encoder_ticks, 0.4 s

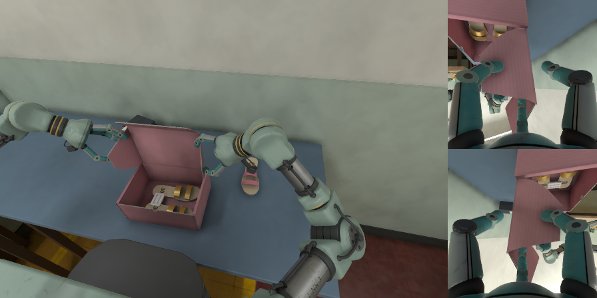R joints 69 39 -40 114 119 -95 -42, 503 -73 240, 26 72 -65, -79 54 29, 73, tips 0 -44 147, 38 22 147, -40 23 147. L joints 84 70 -65 111 -86 73 67, 491 237 241, 33 -69 -64, 73 62 -29, 74, tips 0 45 147, 39 -22 147, -39 -23 147. Torso joints 261. Base. Camera 81 -241 721, 68 19 -71, 23 -97 -4
2832,2492,1588,3344,3400,972,1569,73,0,-44,147,38,22,147,-40,23,147,3008,2845,1305,3312,1073,2883,2808,74,0,45,147,39,-22,147,-39,-23,147,261,0,0,2048

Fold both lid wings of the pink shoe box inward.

2712,2509,1690,3402,3299,1108,1573,83,0,-47,147,42,29,147,-43,23,146,2897,2909,1358,3345,1206,2679,2857,83,0,48,147,42,-28,146,-42,-25,146,261,0,0,2048
